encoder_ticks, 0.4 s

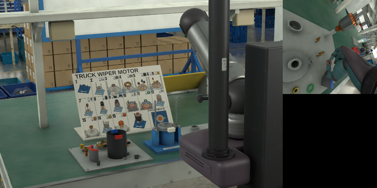R joints -1 55 -32 99 -4 2 26, 540 -280 32, -16 -19 -97, 78 -63 -1, 11, tips 18 28 107, 18 64 108, 6 44 67, -10 41 60, -21 40 54. Torso joints 694. Base. Camera -1074 771 662, 90 -36 -24, -38 -93 -3
2042,2669,1679,3170,2003,2065,2339,11,18,28,107,18,64,108,6,44,67,-10,41,60,-21,40,54,694,0,0,2048

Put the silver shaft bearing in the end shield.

2022,2590,1683,3203,1976,2091,2308,8,18,29,106,18,61,106,6,44,67,-10,41,60,-21,40,54,694,0,0,2048
